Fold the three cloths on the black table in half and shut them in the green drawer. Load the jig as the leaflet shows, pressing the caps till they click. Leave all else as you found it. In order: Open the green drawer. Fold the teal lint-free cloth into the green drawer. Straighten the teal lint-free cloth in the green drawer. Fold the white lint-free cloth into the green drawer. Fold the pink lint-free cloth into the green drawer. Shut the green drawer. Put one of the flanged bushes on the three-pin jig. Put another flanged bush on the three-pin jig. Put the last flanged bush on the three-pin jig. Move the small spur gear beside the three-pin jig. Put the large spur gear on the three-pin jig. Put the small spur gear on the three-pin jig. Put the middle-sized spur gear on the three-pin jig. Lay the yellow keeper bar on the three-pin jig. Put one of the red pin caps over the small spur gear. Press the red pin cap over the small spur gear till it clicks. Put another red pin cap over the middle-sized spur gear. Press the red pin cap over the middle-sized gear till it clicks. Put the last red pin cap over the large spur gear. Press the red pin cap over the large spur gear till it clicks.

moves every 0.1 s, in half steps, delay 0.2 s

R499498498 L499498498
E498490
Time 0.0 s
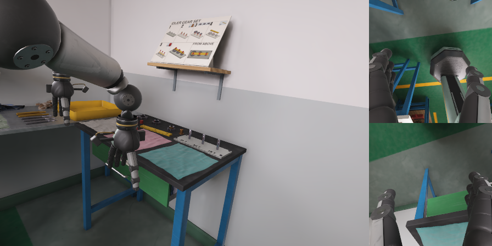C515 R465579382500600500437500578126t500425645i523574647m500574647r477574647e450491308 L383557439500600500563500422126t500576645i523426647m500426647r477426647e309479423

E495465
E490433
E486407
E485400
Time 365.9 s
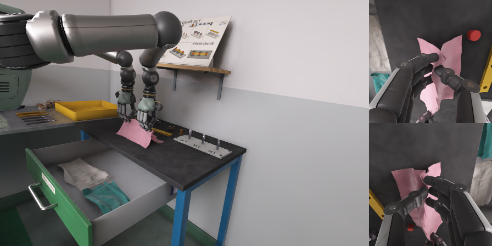C515 R464567467499600500435499424000t500487643i523498644m500504648r477496644e483471400 L431567495500600500565500576000t500516643i523505644m500499647r477504644e360472481

R489460494e487462500 L490462492498498501500
R490462492498498501500e490472498 L487464491498498501500
R488464488 L486464489
R485464487 L484464485498500501500e489472496
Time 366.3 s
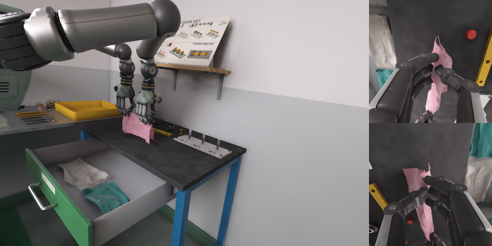C515 R463558466500600500436500423000t500487643i523498644m500504648r477495644e482464398 L429558494500600499564501577000t500516643i523505644m500499647r477505644e358467481

R479464483498500501500e492474493 L479464483e486462493
R476464480e487464491 L473466479
R472466478e491472489 L469468477498500501500
R469470477498500501500e497484488 L469470477
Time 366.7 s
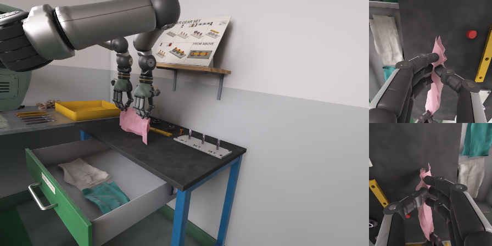C515 R460551463499600499437499423000t500487643i523498644m500504648r477495644e481458395 L427551491499600499564502577000t500516643i523505644m500499647r477505644e355459481

R470476474e499490489 L471476476e480474500
R470480474e498490490 L469482477499498503500e480470496
R469486475498500501500e494484492 L469486475e480478500
R469494475496500502500e491478495 L469492475496500502500e479490507
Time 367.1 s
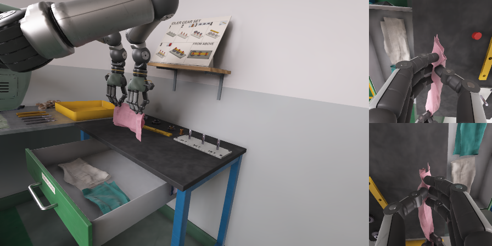C515 R453545457498600498437498423000t500487643i523498644m500504648r477495644e479454392 L420545485499600498564502577000t500516643i523505644m500499647r477505644e349453482

R469498477e494486496 L467498476
R469500477496500502500e499496498 L467500476496500502500
R469500475497500503500e501500497 L469500475497500503500
R467500471 L468502473497500503500
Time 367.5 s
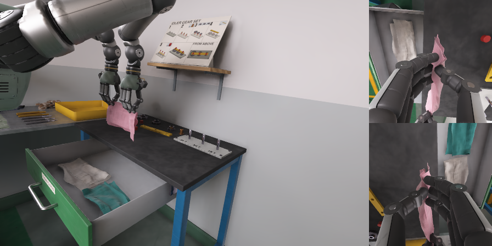C515 R448543453498600497437496423000t500487643i523498644m500504648r477495644e478450390 L414543481498600496563504577000t500516643i523505644m500499647r477505644e343450483

R464502470497500503500 L465502472
R463502473 L463502473496500502500
R463502473496500502500 L461504474
R465504472496500502500 L463504473497500503500
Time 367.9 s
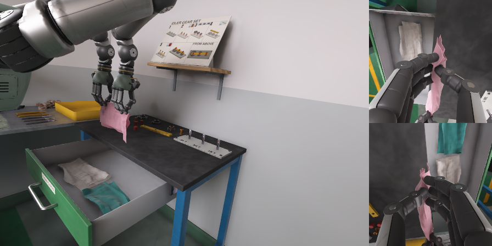C515 R440544446495600495437493423000t500487643i523498644m500504648r477495644e479450388 L407544474496600494563507577000t500516643i523505644m500499647r477505644e339449486

R467504471 L465504472
R467504471497500503500 L466506474496500502500
R468506473 L468506473496500502500
R469506475496500502500 L469504475497500503500
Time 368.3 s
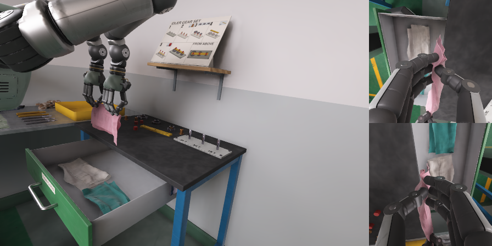C515 R434545441495600493437491423000t500487643i523498644m500504648r477495644e479450388 L400545469494600493563509577000t500516643i523505644m500499647r477505644e335450488

R469506477e496496506 L469506475
R469506477496500502500 L469508477496500502500
R471508476 L469508477496500502500
R474512477499500503500e506516508 L472512478
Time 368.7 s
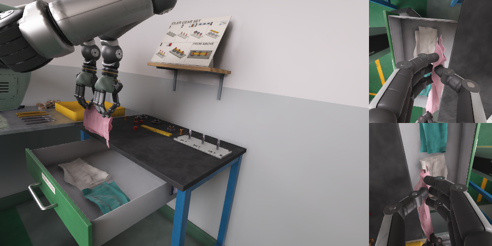C515 R426547435493599491437488423000t500487643i523498644m500504648r477495644e479450389 L393547463492599490563512577000t500516643i523505644m500499647r477505644e331451490

R474516477497500503500e508520512 L474516477499500503500
R474518477 L474518477497500503500
R474520477498500501500 L474520477496500502500
R474522477499500503500 L473522479
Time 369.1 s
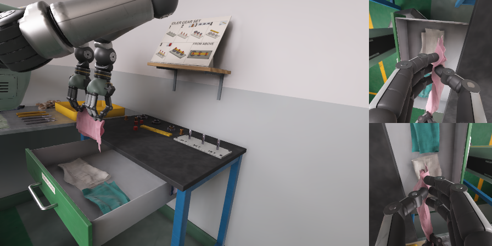C515 R421550430491599488437485423000t500487643i523498644m500504648r477495644e479453391 L387550458491599489563515577000t500516643i523505644m500499647r477505644e329453492

R474526477497500503500 L475526479498500501500e499512507
R477526478e502524523 L477526478497500503500
R480520485498498501500e518570529 L482520484
R485512491498498501500e531622530 L489514490
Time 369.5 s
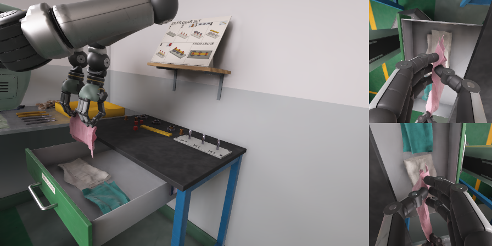C515 R416555426490599487438484424000t500487643i523498644m500504648r477495644e480456395 L382555453490599487562516576000t500516643i523505644m500499647r477505644e328456494

R497508495498502501500e531638519 L492510493
R503504497500504500500e518584505 L492508493
Re505530502 L491508491498500501500
L490508492
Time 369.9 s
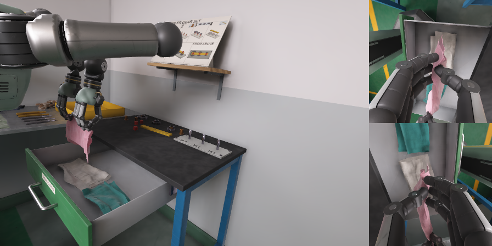C515 R413559423488598486438481424000t500487643i523498644m500504648r477495644e485477400 L380559451489598486562518576000t500516643i523505644m500499647r477505644e329458495

R497498499 L491506495
hold
hold
hold
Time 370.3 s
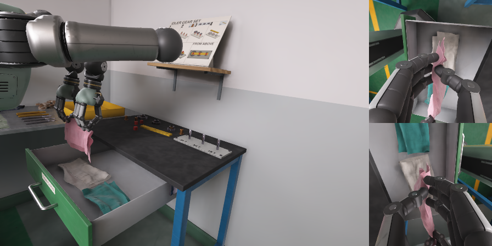C515 R413559423489598486437482424000t500487643i523498644m500504648r477496644e485481400 L378561449488598485562519576000t500516643i523505644m500499647r477505644e329459495

hold
hold
hold
L500500500
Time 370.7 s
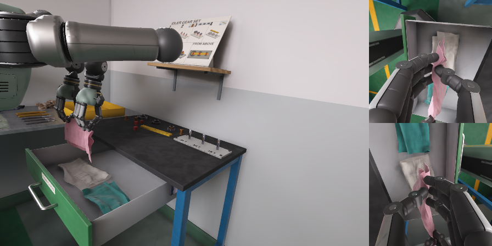C515 R414559423489598486437482424000t500487643i523498644m500504648r477496644e485481400 L379561449488598485562519576000t500516643i523505644m500499647r477505644e329459495

hold
hold
L497498499
hold
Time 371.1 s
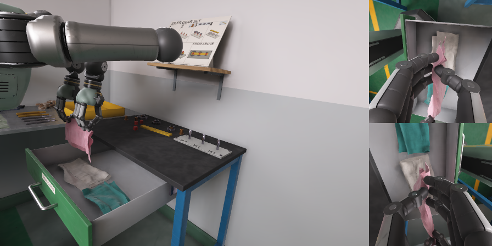C515 R414559423489598486437482424000t500487643i523498644m500504648r477496644e485481400 L379561450488598485562519576000t500516643i523505644m500499647r477505644e330459495

hold
hold
hold
hold
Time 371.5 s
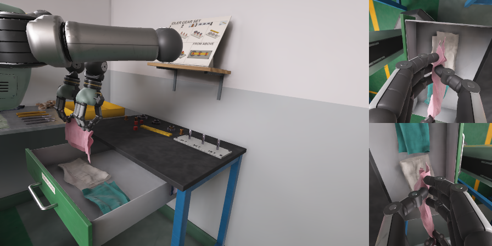C515 R414559423489598486437482424000t500487643i523498644m500504648r477496644e485481400 L379561450488598485562519576000t500516643i523505644m500499647r477505644e330459495

L497500499
R497502497e500498500 L495502498
R494508496e500490500 L494506496
R493512494498500501500e498492501 L490512493498500501500
R490516493497500503500e498500501 L490516492496500502500
R488520492495500504500e500500504 L489518490497502503500
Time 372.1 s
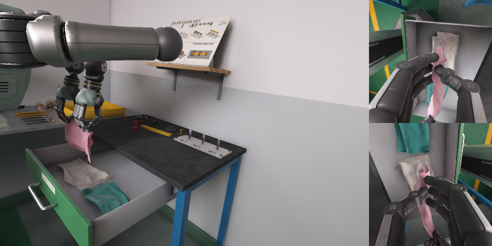C515 R413560423489598486437482424000t500487643i523498644m500504648r477496644e485480400 L378561449488598485562519576000t500516643i523505644m500499647r477505644e329460496

R489524490495500504500e495490504 L486520489497502503500
R489524490495500504500e495488504 L486522489495500504500
R487524491e495494509 L486522489
R487524491497500503500e495504509 L488522488496500502500
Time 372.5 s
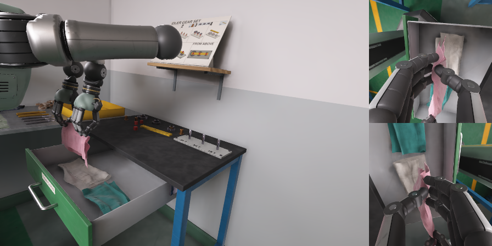C515 R411564421486598483438478425000t500487643i523498644m500504648r477496644e484478401 L376566447486598483562522575000t500516643i523505644m500499647r477505644e331463496

R486522489 L488522488
R487522486498500501500 L486522489498500501500
R484524485 L484522485
R484524485 L484520485
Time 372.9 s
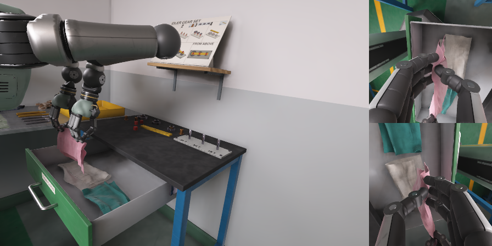C515 R409570419484597481439475425000t500487643i523498644m500504648r477496644e483479403 L374571445484597480562525574000t500516643i523505644m500499647r477505644e332467497

R487522486 L487520486
R491522491 L491522489
R496524495 L493524494
R501524502 L497524499
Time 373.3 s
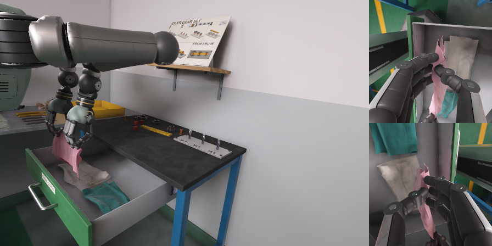C515 R406575417484597480439474425000t500487643i523498644m500504648r477496644e482483406 L371576442484597480562526574000t500516643i523505644m500499647r477505644e333471498

R506524508 L501524502
R509524509 L503526503
R507524510 L503526503
R506524508 L503526505
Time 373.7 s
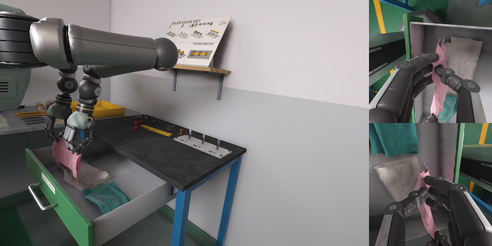C515 R407581417484597480439474425000t500487643i523498644m500504648r477496644e482488407 L371581442484597480562526574000t500516643i523505644m500499647r477505644e334475499

R503524507 L503524507
R502524504 L503522505
R501522502 L503520505
R500516500 L502514504
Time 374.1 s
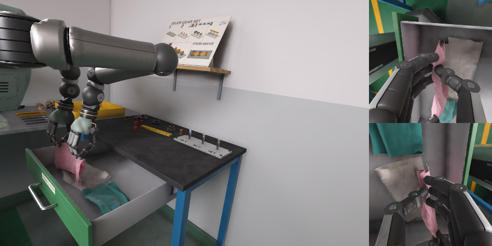C515 R408587419484597480439474425000t500487643i523498644m500504648r477496644e482491407 L372587443484597480562526574000t500516643i523505644m500499647r477505644e336480499

R497510499 L501508502
R497504499 L500504500
hold
hold
